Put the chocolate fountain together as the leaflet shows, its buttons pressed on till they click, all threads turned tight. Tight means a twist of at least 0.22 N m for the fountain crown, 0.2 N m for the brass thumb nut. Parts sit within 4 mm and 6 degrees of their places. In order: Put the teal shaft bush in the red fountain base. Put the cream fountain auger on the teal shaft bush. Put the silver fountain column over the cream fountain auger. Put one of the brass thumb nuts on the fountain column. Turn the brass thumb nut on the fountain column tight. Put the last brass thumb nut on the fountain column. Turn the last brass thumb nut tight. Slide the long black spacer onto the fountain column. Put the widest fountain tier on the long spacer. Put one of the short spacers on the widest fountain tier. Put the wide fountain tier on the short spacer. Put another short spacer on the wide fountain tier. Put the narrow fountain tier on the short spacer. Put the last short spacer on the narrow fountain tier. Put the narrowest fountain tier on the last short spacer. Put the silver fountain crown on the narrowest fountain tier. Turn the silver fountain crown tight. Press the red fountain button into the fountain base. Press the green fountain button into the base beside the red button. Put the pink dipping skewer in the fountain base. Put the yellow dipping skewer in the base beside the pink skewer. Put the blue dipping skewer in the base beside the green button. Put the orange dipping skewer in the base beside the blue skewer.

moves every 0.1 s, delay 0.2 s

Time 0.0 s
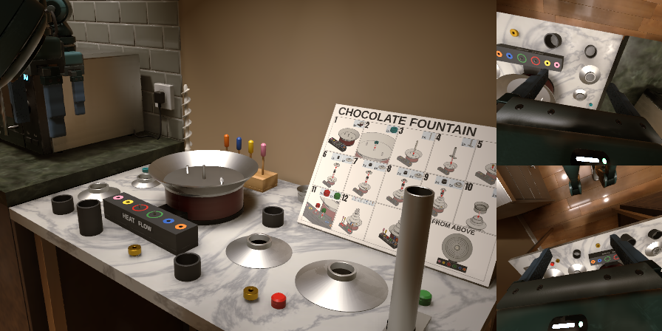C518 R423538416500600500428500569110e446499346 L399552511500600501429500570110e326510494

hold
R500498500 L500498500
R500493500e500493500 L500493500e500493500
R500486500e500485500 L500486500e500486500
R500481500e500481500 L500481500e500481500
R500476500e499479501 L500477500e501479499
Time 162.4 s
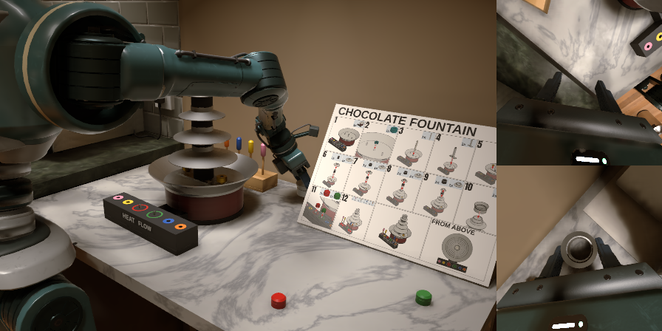C518 R541606535549586514527500404059e508522461 L409567564509600498482500402064e330499557

R479455497
R478455497500501500500
R477454497e499468495
R478454497
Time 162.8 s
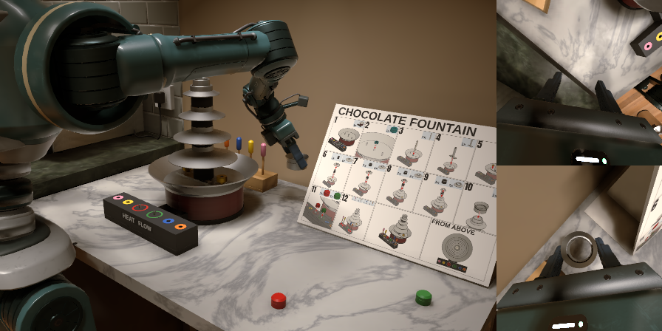C518 R533589534549586514527500404059e511512457 L408567564509600498482500402064e330499557

R478455497500500499500
R478456497
R478455496
R477455496
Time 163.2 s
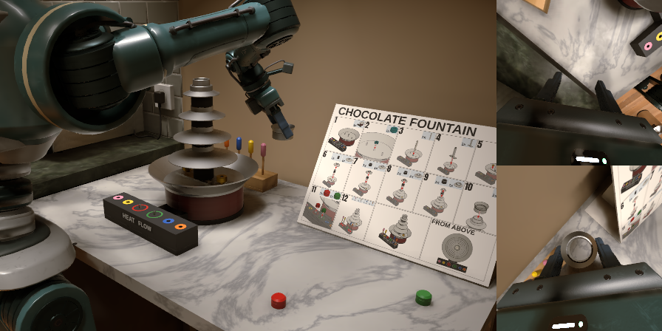C518 R523569533549586514527500404059e510498455 L408567564509600498482500402064e330499557

R476456496
R473458495
R470460493
R467465492e487477498
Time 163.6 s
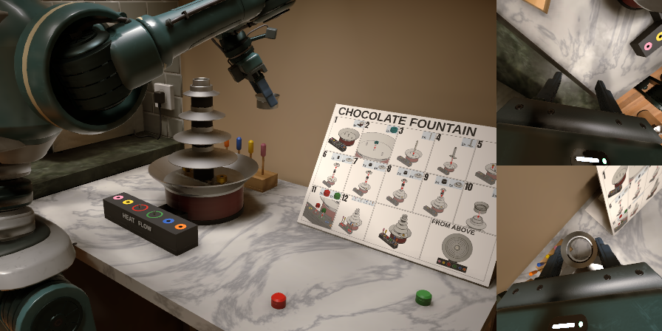C518 R511546531550586514527500404059e506486452 L408567564509600498482500402064e330499557

R463469491
R459473490500499500500
R458478488
R457487487499500501500
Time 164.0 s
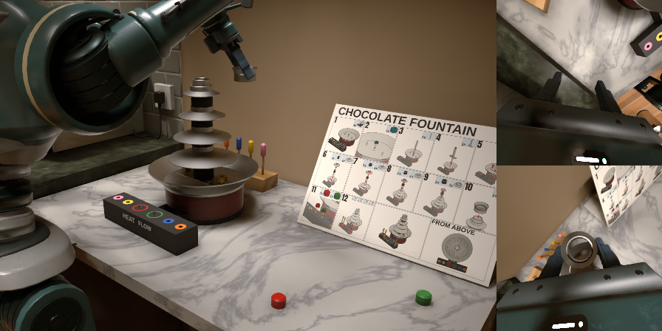C518 R498533528550586514527500404059e502478452 L408567564509600498481500402064e330500557

R458496488
R470505492500500501500
R483511495500501501500
R493509498
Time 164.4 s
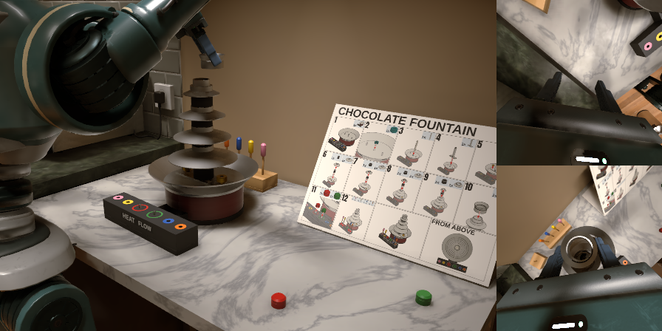C518 R477527522549586514528500404059e495472454 L408567564509600498482500402064e330499557

hold
hold
hold
R501503500
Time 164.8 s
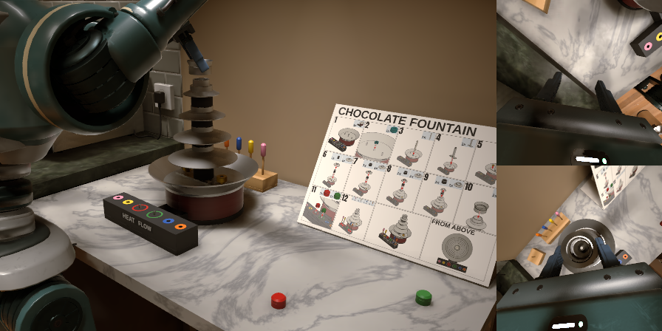C518 R475530521549586513527500404059e495473455 L408567564509600498481500402064e330499557

R502506499
R501506499
R500505500
R500506501
R500506501
